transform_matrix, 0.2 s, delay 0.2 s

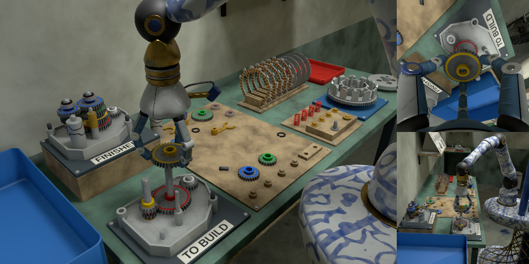R 311 378 149, 0 0 -100, -69 73 0, 69, tips 0 -43 146, 37 21 146, -36 21 146. Base. Camera -231 552 528, 79 -34 -51, -42 -91 -3
matrix: -0.726 -0.688 0.004 0.311 -0.688 0.726 -0.001 0.378 -0.003 -0.004 -1.000 0.149; gripper: 0.069; thumb: 0.000 -0.043 0.146; index: 0.037 0.021 0.146; middle: -0.036 0.021 0.146
base: 0.000 0.000 0.000

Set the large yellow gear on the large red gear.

matrix: -0.725 -0.689 0.003 0.305 -0.689 0.725 0.005 0.386 -0.006 0.002 -1.000 0.146; gripper: 0.054; thumb: 0.000 -0.029 0.144; index: 0.020 0.012 0.141; middle: -0.018 0.011 0.141
